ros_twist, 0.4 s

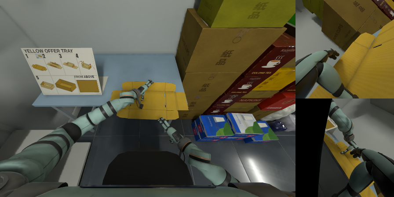R 290 -95 819, 43 29 -85, 71 48 52, 81, tips 13 -31 89, 18 110 90, 4 111 91. L 558 2 833, 41 -29 -86, -70 50 -50, 81, tips 12 30 90, 18 -110 90, 3 -111 91. Base. Head 0 49. Camera 124 -1 1370, 57 0 -82, 0 -100 0

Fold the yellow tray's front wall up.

right_twist: {linear: {x: 0.043, y: 0.115, z: -0.183}, angular: {x: 0.08, y: -0.11, z: 0.27}}
right_gripper: {position: 0.081}
right_thumb: {thumb_x: 0.000, thumb_y: 0.000, thumb_z: 0.000}
right_index: {index_x: 0.000, index_y: 0.000, index_z: 0.000}
right_middle: {middle_x: 0.000, middle_y: 0.000, middle_z: 0.000}
left_twist: {linear: {x: 0.000, y: 0.000, z: 0.000}, angular: {x: 0.00, y: 0.00, z: 0.00}}
left_gripper: {position: 0.081}
left_thumb: {thumb_x: 0.002, thumb_y: 0.002, thumb_z: -0.003}
left_index: {index_x: 0.000, index_y: 0.000, index_z: 0.000}
left_middle: {middle_x: 0.000, middle_y: 0.000, middle_z: 0.000}
cmd_vel: {linear: {x: 0.000, y: 0.000}, angular: {z: 0.000}}
head: {pan: 0.00, tilt: 0.00}
